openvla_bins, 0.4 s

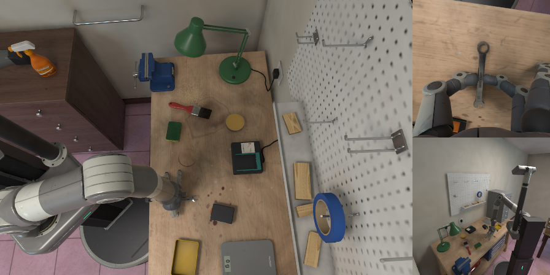R -140 284 1262, 4 34 94, -11 -93 34, 7, tips 0 -17 158, 30 121 160, 0 13 160, -30 124 157. Camera 1281, -4 -34 -94

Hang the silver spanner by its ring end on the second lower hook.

128 128 128 128 128 128 0 128 128 127 128 125 130 128 126 127 128 123 132
